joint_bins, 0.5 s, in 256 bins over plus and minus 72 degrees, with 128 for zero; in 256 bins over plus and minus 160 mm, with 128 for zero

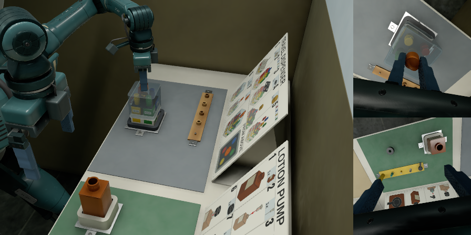R joints 155 37 -121 96 -41 99 -131, 370 -189 318, 0 0 -100, 0 100 0, 110. L joints 127 67 -111 117 -71 96 -112, 375 293 144, 1 0 -100, -33 95 0, 24. Torso joints 261. Base. Camera 681 -582 743, -18 76 -62, 97 23 1

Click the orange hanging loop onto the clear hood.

128 128 128 128 128 128 128 255 129 128 129 128 129 130 129 79 128 128 128 128
